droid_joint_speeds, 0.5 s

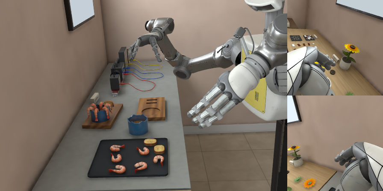R joints 31 57 16 119 -92 77 -132, 504 -227 420, 9 73 -67, 97 9 23, 104, tips 9 -10 133, 25 112 135, 7 113 135, -11 113 131. L joints 89 128 -65 133 -100 59 -63, 461 414 446, 65 -39 -65, -49 -87 3, 104, tips 9 10 133, 25 -112 135, 6 -113 135, -11 -113 131. Torso joints 713. Camera 677 1112 756, -10 -93 -36, -99 14 -7

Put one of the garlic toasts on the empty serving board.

[0.00, 0.00, 0.00, 0.00, 0.00, 0.00, 0.00, 0.16, 0.000, 0.000, 0.000, -0.012, 0.000, 0.000, -0.002, -0.103, -0.038, -0.002, -0.084, -0.014, 0.00, 0.00, 0.00, 0.00, 0.00, 0.00, 0.00, 0.00, 0.000, 0.000, 0.000, 0.000, 0.000, 0.000, 0.000, 0.000, 0.000, 0.000, 0.000, 0.000, 0.000]
